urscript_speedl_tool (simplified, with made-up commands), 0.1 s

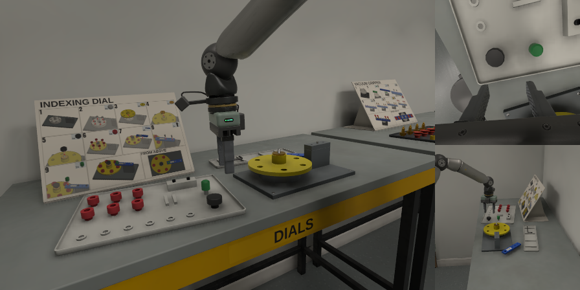R 10 164 533, 1 100 0, -19 1 98, 54. Camera 260, -1 22 98, 100 6 0

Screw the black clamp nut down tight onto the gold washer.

speedl(in_tool([0.102, -0.042, 0.075, -0.02, 0.01, -0.60]), a=5)
rq_move(131)
